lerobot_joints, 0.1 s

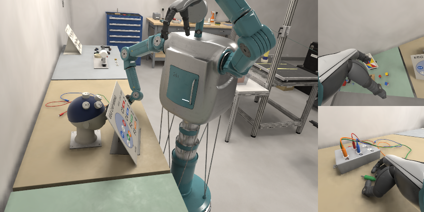R joints 21 69 -95 107 -32 -77 -158, 288 -440 -2, 68 12 -72, 17 -98 0, 17, tips 18 25 106, 17 69 107, 6 44 74. L joints 129 36 -63 92 88 -115 55, 428 194 646, 0 0 -100, -100 0 0, 96, tips 15 12 123, 21 -106 124, 4 -106 125. Torso joints 352. Base. Camera 1063 769 793, -64 -63 -45, -73 68 8
{"right_j1.pos": 20.9, "right_j2.pos": 69.0, "right_j3.pos": -95.3, "right_j4.pos": 107.2, "right_j5.pos": -32.0, "right_j6.pos": -77.3, "right_j7.pos": -157.7, "right_grip.pos": 17, "right_thumb_x.pos": 17.6, "right_thumb_y.pos": 24.6, "right_thumb_z.pos": 106.4, "right_index_x.pos": 17.2, "right_index_y.pos": 68.5, "right_index_z.pos": 107.5, "right_middle_x.pos": 6.3, "right_middle_y.pos": 43.8, "right_middle_z.pos": 73.9, "left_j1.pos": 129.1, "left_j2.pos": 36.5, "left_j3.pos": -63.0, "left_j4.pos": 92.3, "left_j5.pos": 88.4, "left_j6.pos": -115.1, "left_j7.pos": 55.0, "left_grip.pos": 100, "left_thumb_x.pos": 15.2, "left_thumb_y.pos": 12.0, "left_thumb_z.pos": 123.1, "left_index_x.pos": 21.2, "left_index_y.pos": -105.7, "left_index_z.pos": 124.2, "left_middle_x.pos": 4.1, "left_middle_y.pos": -106.2, "left_middle_z.pos": 125.3, "t1.pos": 352.1, "forward.pos": 0.0, "left.pos": 0.0, "turn_left.pos": 0.0}

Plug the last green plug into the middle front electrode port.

{"right_j1.pos": 20.9, "right_j2.pos": 68.8, "right_j3.pos": -95.3, "right_j4.pos": 106.9, "right_j5.pos": -31.9, "right_j6.pos": -77.0, "right_j7.pos": -157.6, "right_grip.pos": 18, "right_thumb_x.pos": 17.0, "right_thumb_y.pos": 24.2, "right_thumb_z.pos": 106.6, "right_index_x.pos": 17.6, "right_index_y.pos": 69.4, "right_index_z.pos": 107.5, "right_middle_x.pos": 6.3, "right_middle_y.pos": 43.9, "right_middle_z.pos": 74.0, "left_j1.pos": 129.1, "left_j2.pos": 36.4, "left_j3.pos": -63.0, "left_j4.pos": 92.2, "left_j5.pos": 88.3, "left_j6.pos": -115.1, "left_j7.pos": 55.0, "left_grip.pos": 100, "left_thumb_x.pos": 15.2, "left_thumb_y.pos": 12.0, "left_thumb_z.pos": 123.1, "left_index_x.pos": 21.2, "left_index_y.pos": -105.7, "left_index_z.pos": 124.2, "left_middle_x.pos": 4.1, "left_middle_y.pos": -106.2, "left_middle_z.pos": 125.3, "t1.pos": 352.0, "forward.pos": -0.2, "left.pos": -0.1, "turn_left.pos": 0.0}
